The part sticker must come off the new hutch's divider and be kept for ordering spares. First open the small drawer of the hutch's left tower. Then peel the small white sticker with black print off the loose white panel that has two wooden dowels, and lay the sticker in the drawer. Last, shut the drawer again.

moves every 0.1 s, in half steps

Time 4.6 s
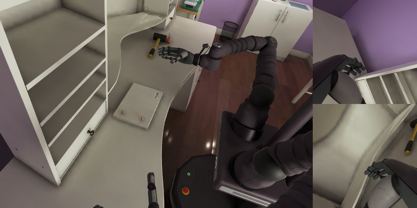C544 R535638481409504459460511591114t515476637i521609641m504609641r487610636l472611618e678617513 L503619295453507588579458545114t515524637i521391641m504391641r487390636l472389618e613565307

R502498499 L502498499
Rm500498500
Ri498500500m500476498r500488501l500497502
Ri496500500m501443479r501451491l498472508
Ri495500500m502433452r502429464l501433494
Ri496500500m502455446r504440438l505424460
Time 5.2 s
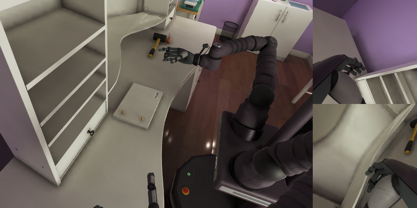C544 R535638481409504459460511591086t515475637i517609641m505543606r489547614l471559622e678617513 L503619295453507588579458545114t515524637i521391641m504391641r487390636l472389618e613565307

Rm502482463r503471451l507454439
R501500502l504487453
Rm500499495r500499492l502502483
Rr500500493l501501495 Lt500499500i500501500m500501500r500501500l500501500
Rl501501497 L500502506t500489502i500512500m500512500r500512500l501510503
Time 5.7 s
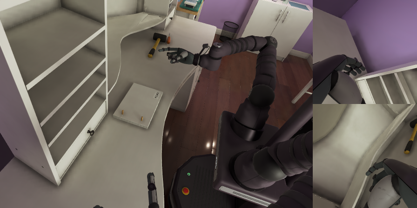C544 R535638481409504459460511591082t515475637i515609641m506535580r491532571l478531565e678617513 L503619295453507588579458545114t515523638i521392641m504391640r487391636l472390619e613565307

Rl500501497 L499508514499498498500
L495516531496494495500t500483501i500512500m500512500r500512500l500515501
L491526548493490492500t500486500i500512500m500512500r500512500l500512500
L487538567491486489500t500488500i500512500m500512500r500512500l500510499
L485546580487482488500t500488500i500512500m500512500r500512500l500511500
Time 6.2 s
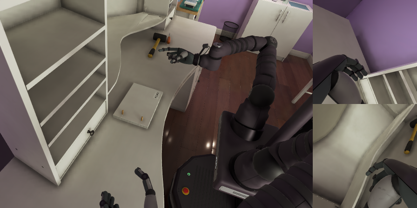C544 R535638482409504459460511591082t515475637i515609641m506535580r492532570l478532563e678617513 L500625304448513584574456552073t515501639i521413641m504413641r488412636l473410621e616564310

L483552590487482488500t500489500i500512500m500512500r500512500l500512500
L483552592485482486500t500490500i500512500m500512500r500512500l500512500
L483554592487480485500t500499501i500501500m500500499r500506500l500504500
L483554592487480485500t500493500i500504499m500501499r500504500l500502500
L481556594487480485500t500502500i500504500m500504500r500503500l500502500
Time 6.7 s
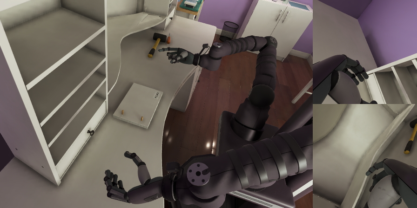C544 R535638482409504459460511591082t515475637i515609641m506535580r492532570l478532563e678617513 L496637324438527574560456566051t515489640i521424640m504422640r488425636l473422621e620562313

L480556592487480485500t500500499i500505500m500504501
L480554592487480485500t500500499m500504501
L480554592485480486500t500492499i500504499m500501499
R502498499 L480554592487482485500t501479497i499511497m500506498
L481556594487482485500t500497500i500503499m500502499
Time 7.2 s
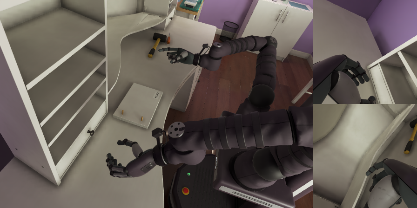C544 R535638482409504459460511591082t515475637i515609641m506535580r492532570l478532563e678617513 L491651344432541561545457579031t516478638i520434639m504429639r488427636l473424621e611564312

L480556592488480486500t501489499i500505499m500505500
L480554592487480488500t499511502i501493502m500498501
L480554592487480488500m500498501
L480554592487480485500
L482552588488482486500t500504500
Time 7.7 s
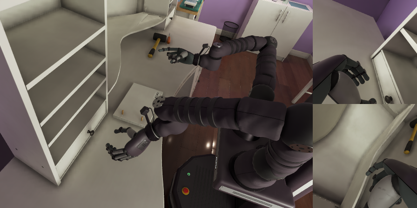C544 R535638482409505459460511591082t515475637i515609641m506535580r492532570l478532563e678617513 L486664364429554546528462588044t515487640i521428640m504428640r488427636l473424621e589570315

L482546580489484488500
L487536564492488491500
L491524545493490492500
L494514524
L498506510
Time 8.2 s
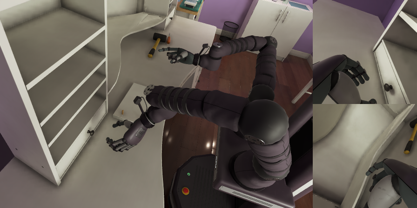C544 R535638482409504459460511591082t515475637i515609641m506535580r492532570l478532563e678617513 L483671375429561537518466592044t515488639i521428640m504428640r488427636l473424621e573578322

hold
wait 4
L502496496
hold
hold
hold
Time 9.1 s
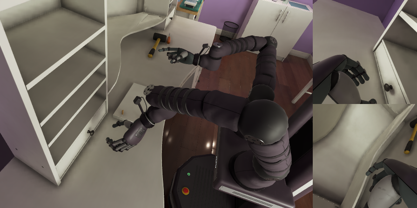C544 R535638482409504459460511591082t515475637i515609641m506535580r492532570l478532563e678617513 L483671375429561537518466592044t515488639i521428640m504428640r488427636l473424621e573578322

L487504501
L470508502t500496500i500504500m500504500r500505500l500505500
L447516506t501490499i499505499m500502499
L433520508t500496500i500504500m500504500
L426524512t501489499i500505499m500503500r500501500
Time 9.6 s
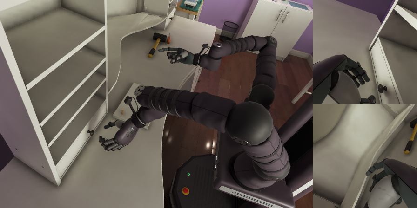C544 R535638482409504459460511591082t515475637i515609641m506535580r492532570l478532563e678617513 L474674377430561537518466592034t515481639i521433640m504431640r488432636l473429621e567582324

L426524512t500503501i500500501m500502501
L438524512
L455522510t499498500i500503500m500505500r500505500l500505500
L473518508t500495500i500505500
L484512506t500495500i500505500m500505500r500505500l500505500
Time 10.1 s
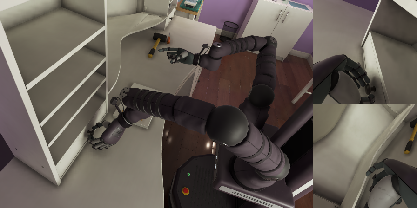C544 R535638482409504459460511591082t515475637i515609641m506535580r492532570l478532563e678617513 L462679379430561537518466592025t515477640i521437640m504437640r488436636l473434621e558590328

L493506504t500496500i500504500m500505500r500505500l500505500
L498502501t500496500i500505500m500505500r500505500l500505500
Lt500496500i500505500m500505500r500505500l500505500
Lt500494499i500503499m500502499r500505500l500505500
Lt502479494i499510496m500505497
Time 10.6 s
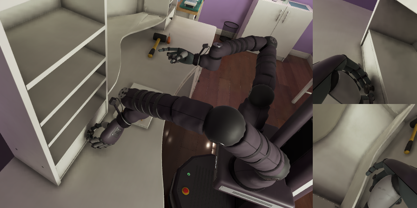C544 R535638482409504459460511591082t515475637i515609641m506535580r492532570l478532563e678617513 L461680380429561537519466592019t515475640i521441641m504441641r488444636l473441621e557591329

Lt503466487i498517492m500509495
Lt504464484i498519491m500511494
L508498493t503465485i498521491m501515494r500502500l500502500
L515498490
L533498479t502467486r500502500l500502500
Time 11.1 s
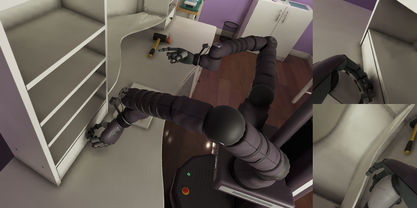C544 R535638482409504459460511591082t515475637i515609641m506535580r492532570l478532563e678617513 L462680380429560537519466592012t516469639i520443640m504441641r488447636l473444621e557591329

L558498465
L579498457
L590498451
L592498451
L592498451
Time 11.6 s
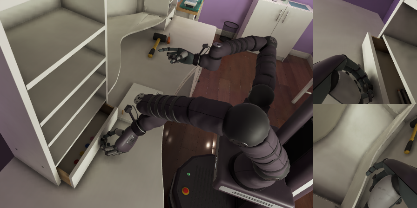C544 R535638482409504459460511591082t515475637i515609641m506535580r492532570l478532563e678617513 L478680372429560537519466592012t516469639i520443640m504441641r488447636l473445621e566583324

L587498453
L581498456
L566498463
L550498472
L532498482
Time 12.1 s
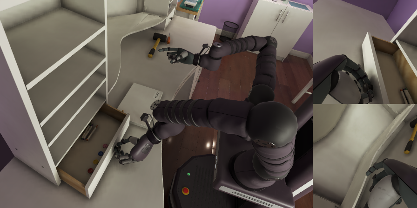C544 R535638482409504459460511591082t515475637i515609641m506535580r492532570l478532563e678617513 L491680364429560537519466592012t516469639i520443640m504441641r488447636l473445621e576576320

L519498488
hold
Lt501467486i499519492m501515493
hold
hold
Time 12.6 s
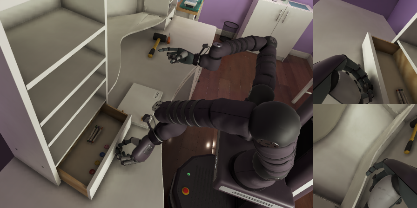C544 R535638482409504459460511591082t515475637i515609641m506535580r492532570l478532563e678617513 L493680364429561537519466592012t516469639i520443640m504441641r488447636l473445621e577576319

hold
hold
hold
hold
hold
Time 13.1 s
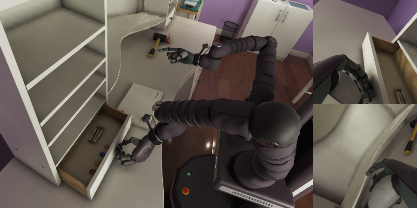C544 R535638482409504459460511591082t515475637i515609641m506535580r492532570l478532563e678617513 L493680364430561537519466592012t516469639i520443640m504441641r488447636l473445621e577576319

hold
R502498499502500499500t500506502i500493500 Lt499476492i499514495m501511495
R503500497504498499500t500511502i500488500 Lt500493498i500504499m500503499
R502504496509496495500i500488500 Lt500501500i500499500m500499500r500499500l500499500
R502506496513494491500t500513500i500488500 Lt500503500i500496500m500497500r500496500l500496500
R502510493521490487500t500513500i500488500 Lt500506500i500495500m500495500r500493500l500493500
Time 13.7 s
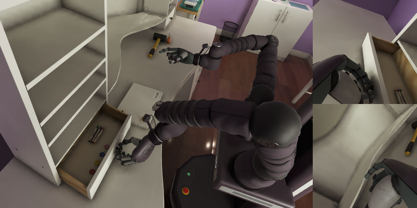C544 R535639481410509458458508591062t515488639i515595641m506535580r492532570l478532563e678613512 L493680364429561537519466592017t516472639i521441640m504439641r488446636l473443621e577575319

R501512492524488485500t500512498i500488497 L507496496t499514500i500487500m500488499r500489500l500486500
R501516489528486483500t500511491i500488490 L516486494t499515500i500487500m500492500r500489500l500488500
R501518489531486481500t500511486i500486483 L524474495t499508500i500493500m500497499r500491500l500491500
R501518489533484479500t500510485i500489486 L537456505500502497500t500501500i500501500
R501518489533484479500t500513490i500489492 L544446520499504493500t500498500i500504500
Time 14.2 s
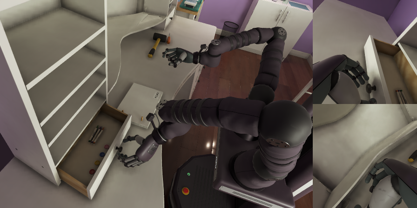C544 R536644479417530453450495586031t516508626i515573624m506535580r492532570l478532563e677598504 L497676363430561537519466592041t515486639i521428640m504431640r488432636l473428621e582573318

R501518489533484479500t500512495i500490498 L540442545498506489500i500503500r500499500
R501520489533484479500t500510499i501489500 L531446566497508484500
R499520487534486478500t501508500i501495500 L523450581497510481500
R499520487534486478500t500502500i500499500 L520454584497510481500e492502509
R499518487533484479500t500501499i501495497m500500498r500501499l500500499 L519456585497512481500
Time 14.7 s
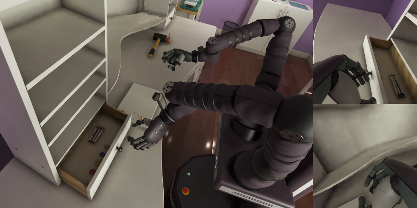C544 R536650477430555455438484577011t516523622i516562623m506535580r492532570l478532563e670581490 L504665377439569539520466592038t515485639i521431640m504431640r488431636l473428621e587569320

R498518486533484479500t500497500i500498500m501500500r500501500l500500499 L514462586497512481500
R500518484533484479500t500502500l500499500 L510468590497512481500
R500518484533484479500t501507498i501494498m500500499r500500499l500500499 L505476594497510481500
R498520486533484479500t500503500i500500501m499500500r500499500l500500501 L498484595497510481500
R498520486533484479500t500505499i501494498m500500499r500500499l500501499 L492492597498510483500
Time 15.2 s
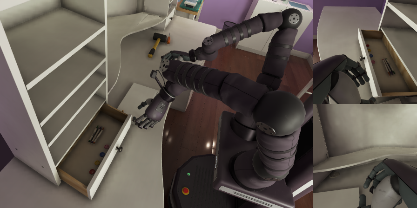C544 R536655474445575463426478564004t516526620i517556621m507535579r492532569l478532562e660568474 L507659397453579541522466591038t515485639i521431640m504431640r488431636l473428621e578573326

R500522484533486479500t500498501i499503501m500500501r500500501l500500501 L487500594498510483500
R500522484533486479500m500500501 L484506594498508483500
R498522483533484479500i499504501 L481510594498508486500
R498520483533484479500 L480512595498508486500
R500520482534484478500 L480514592498508486500
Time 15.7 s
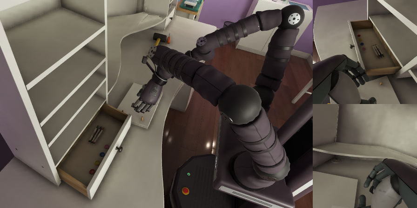C544 R536662472462590478416476548008t516525621i516560622m507535580r492532570l478532563e648562458 L504661419467585542523465591038t515485639i521431640m504431640r488431636l473428621e565582340

R500520482534484478500 L480512592498508486500
R497524481533484479500 L480512592498510486500
R495528483531484478500 L481514594498510486500
R491538484527486473500 L480520592498508486500
R485546483522488470500 L482528588498508486500
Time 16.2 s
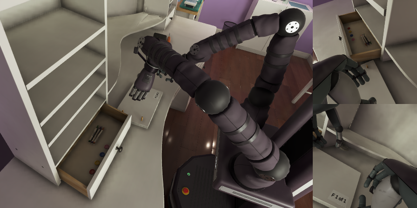C544 R536668469481598498407482532008t516525621i516560622m507535580r492532570l478532563e634560436 L500664440480589541525464590038t515485639i521431640m504431640r488431636l473428621e556595359

R480550486512492471500 L485542580499508487500
R478550490502494475500 L491556569499506490500
R483540493496498480500 L495556552501504492500
R489526496495500486500 L500546537500504494500
R495512497 L500526518
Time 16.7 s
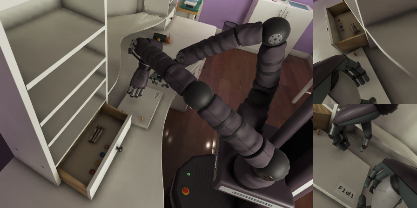C544 R533678467499600500404499528008t516525621i516560622m507535580r492532570l478532563e618566425 L498676454490591541526463589038t515485639i521431640m504431640r488431636l473428621e553609375

L502510509
hold
hold
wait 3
R502496499
R503496497
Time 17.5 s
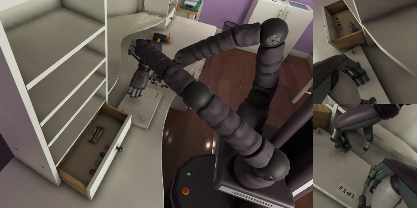C544 R532679467500600500404500528008t516525621i516560622m507535580r492532570l478532563e617566424 L498677455490591541526462589038t515485639i521431640m504431640r488431636l473428621e553610376

hold
hold
hold
R502508490 L503510497
R503522482 L504522499
R504540468 L504532499
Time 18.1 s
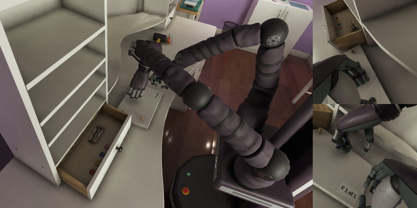C544 R533680466500600500404500528008t516525621i516560622m507535580r492532570l478532563e617567424 L498679455491591541526462589038t515485639i521431640m504431640r488431636l473428621e553610376

R504550465 L503532500500498500500
R503548470 L502532499
R502538485 L503528497
R503526495 L503524497
R502518499 L503524500m500498502
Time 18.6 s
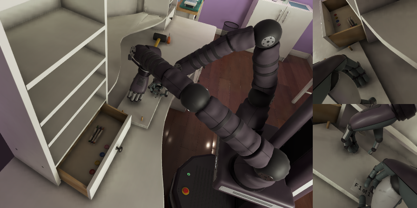C544 R533690461500600500404500528008t516525621i516560622m507535580r492532570l478532563e612569425 L498684455490591541526463589036t515485639i521432640m504435638r488433635l473428621e552612376

Lm500496503
Ri500500501 Lm500494504r499495502
Li500498501m499493505
Li500497501m499492505r499493502
Ri500501502 Lm499491505r499493503
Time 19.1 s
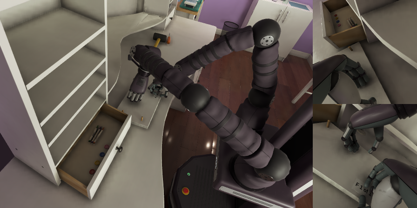C544 R533691461500600500404500528007t516524621i516559622m507535580r492532570l478532563e611569426 L498684455490591540525464590035t515485639i521433640m504436638r488434635l473428621e552613376

Ri499501502 Lm499490506r499492503
R497504500t499500501 Li500496501m499489506r499491503
R493504501 Lm499488506
R490504504i499502503 Lm499487506r499491503
R488504505i499503503 Lm499487506r499491503
R487504503t500500501 Lm499486506r499490503
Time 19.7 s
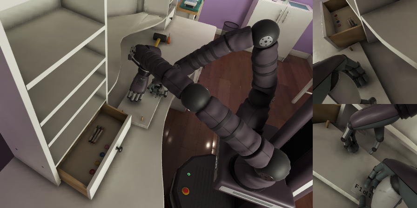C544 R532690461500600500404500528007t516524622i516558622m507535579r492532570l478532563e610569426 L498684455490591540526464590037t515485639i521431641m504435639r488433636l473428621e552613377

R486504505i499504503 Lm499486506r499490502
R483506505 Lm499485506
R481506506i499504502 Lm499485506r499490502
Rt501503499 L503526503m499484506
Rt501505499 Li501500500
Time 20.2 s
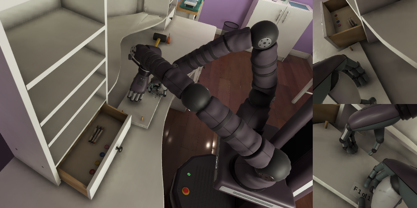C544 R530690462501600500404501528012t516521623i516560624m507535580r492532570l478532563e609570425 L498684455490591540526463589038t515485639i521430641m504434640r488431636l473428621e552613377

Lm498483506
Rt500504499 Li501501500
Rt500505499 L503526500i500501500m498482506
R500506500t500503499i500498500
Rt500505498i501495498m500500497r500500497l500501498 Lm498481506
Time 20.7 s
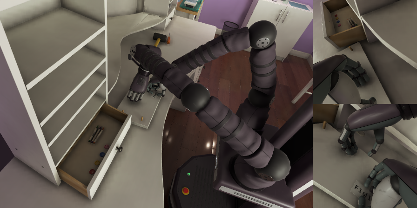C544 R529690462500600500404500528010t516523622i516560623m507535580r492532570l478532563e608571426 L498684455490591540525464590037t515485639i522431641m504434640r487431636l473428621e552613377

R500504500t500508498i501492497m500500496r500500496l500500497
R500502500t501516495i503485493m500500496l500500497
R500500500t502524492i505478488m500500496r500500496l500500497 Lm498480506
Rt502524491i505478487m500500496l500501497
Rt502518493i504480488m500500496r500501497l500501497 Li499501500m498479507
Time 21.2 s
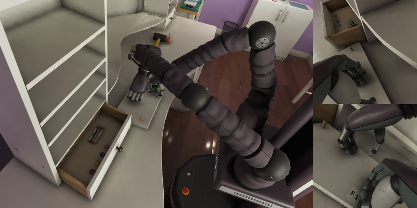C544 R528691462500600500404500528000t517537617i518549617m507535573r492532564l478532558e608571426 L498684455490591540525464590037t515485639i522431641m504433640r487430636l473428621e552613377

Rt502512496i503487494m500500496r500501497l500501497
Rt499492505i499501506m500500508r500500507l500499506
Rt500495504i499500505 Lm498478506
R500498500t500498502i499499503 Lr500493503
R500496500t501502501i500498501l500500501
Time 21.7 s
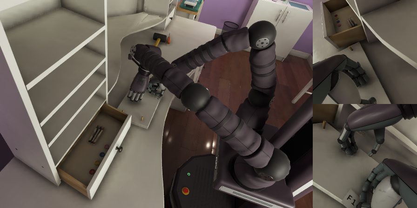C544 R528690462500600500404500528000t517533621i517548622m507535579r492532570l478532563e608571425 L498684455490591540525464590037t515485639i521432641m504433640r487430636l473428621e552613377

Rt501504500
Rt500502500i500499500 Lm498478506
Rt501509496i502490494m500500498r500500498l500500498 L500498500500500500500m497477506r500494502
Rt502517491i504483488m500500496r500500496l500500497
Rt503522487i505479483m500500496l500500497 L500502497
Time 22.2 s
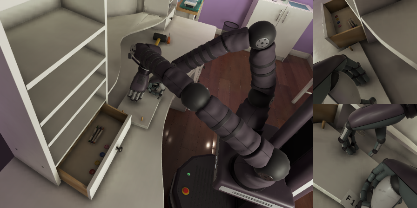C544 R528690462500600500404500528000t517536621i518546622m507535577r492533568l478532561e608571425 L499683456491592539526464590040t515485639i521432641m503427643r487425638l473428621e553613378

Ri505480485m500500496r500500496l500500497 Lr500503499
Rm500500496r500501496l500501497 Lm500485503r500505498
Rt503520488i505481485m500500496l500501497 Lm500486503r500506498
Rt502516491i504485489m500500496r500501497l500501497 Lm500487503
Rt501511494i503490493m500500496r500501497l500501497 L500508497m500489503
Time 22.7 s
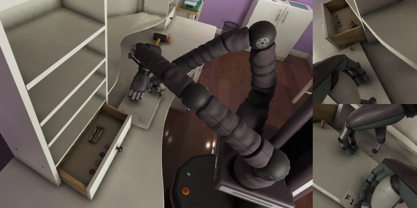C544 R528690462500600500404500528000t518536621i518545622m507535571r492534563l478533556e609571425 L499682455490591540525464590041t515485639i521432641m503426643r487430636l473428621e553612377

R502498499t501506496i502495496m500500496r499501497l500501497 Lm500490502
R502494499t500501498i501499498r499501497l500501497 Lm500491502
R504488499t500497499i501503499m500500499r500500499l500500499 Lm500492502
R506482498t498488503i498513502m500500505r500498504l500499504 Lm500493502
R512482495501504502500t497480502i497523502m500498509r500498507l500498506 Lm500494502
